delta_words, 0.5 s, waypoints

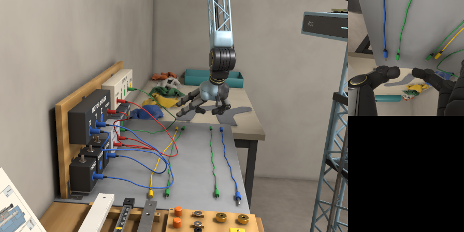R 159 436 1444, -8 88 47, -100 -5 -9, 24, tips 0 -25 158, 30 125 157, 0 23 161, -30 124 157. Base. Camera 529, 1 30 95, 100 -4 0

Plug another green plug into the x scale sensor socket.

R right 14 down 15 away 10 tipaway 1 cw 4 tipright 1 close 1t500500500i500501500m500500500r500500500 B500500500
